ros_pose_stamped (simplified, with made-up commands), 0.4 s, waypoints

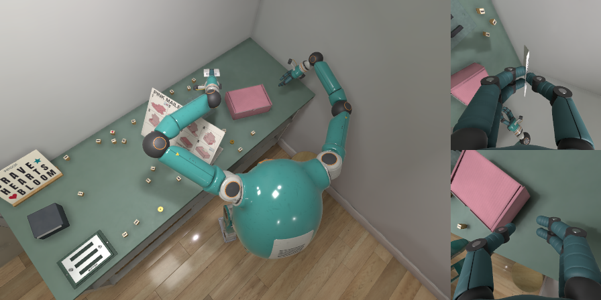R 661 -271 947, 13 46 -88, 73 -65 -24, 34, tips 0 -26 146, 12 25 146, -12 25 147. L 603 179 1144, 85 -22 -47, 48 0 87, 0, tips 0 7 145, 12 -6 147, -12 -7 147. Base. Camera -178 430 2133, 37 -21 -91, -24 -96 12
right_pose: {position: {x: 0.6608, y: -0.2711, z: 0.9469}, orientation: {x: -0.894, y: -0.372, z: -0.153, w: 0.195}}
right_gripper: {position: 0.0337}
right_thumb: {thumb_x: 0.0000, thumb_y: -0.0258, thumb_z: 0.1457}
right_index: {index_x: 0.0115, index_y: 0.0249, index_z: 0.1464}
right_middle: {middle_x: -0.0115, middle_y: 0.0252, middle_z: 0.1468}
left_pose: {position: {x: 0.6033, y: 0.1788, z: 1.1444}, orientation: {x: 0.646, y: 0.565, z: 0.291, w: 0.422}}
left_gripper: {position: 0.0000}
left_thumb: {thumb_x: 0.0000, thumb_y: 0.0074, thumb_z: 0.1453}
left_index: {index_x: 0.0115, index_y: -0.0061, index_z: 0.1466}
left_middle: {middle_x: -0.0115, middle_y: -0.0066, middle_z: 0.1471}
base: {forward: 0.0000, left: 0.0000, turn_left: 0.000}

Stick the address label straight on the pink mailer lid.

right_pose: {position: {x: 0.6611, y: -0.2711, z: 0.9479}, orientation: {x: -0.894, y: -0.372, z: -0.154, w: 0.196}}
right_gripper: {position: 0.0343}
right_thumb: {thumb_x: 0.0000, thumb_y: -0.0261, thumb_z: 0.1458}
right_index: {index_x: 0.0115, index_y: 0.0255, index_z: 0.1470}
right_middle: {middle_x: -0.0115, middle_y: 0.0253, middle_z: 0.1470}
left_pose: {position: {x: 0.6002, y: 0.0587, z: 1.0669}, orientation: {x: 0.617, y: 0.591, z: 0.334, w: 0.398}}
left_thumb: {thumb_x: 0.0000, thumb_y: 0.0012, thumb_z: 0.1426}
left_index: {index_x: 0.0115, index_y: -0.0019, index_z: 0.1451}
left_middle: {middle_x: -0.0115, middle_y: -0.0016, middle_z: 0.1451}
base: {forward: 0.0000, left: 0.0001, turn_left: 0.000}
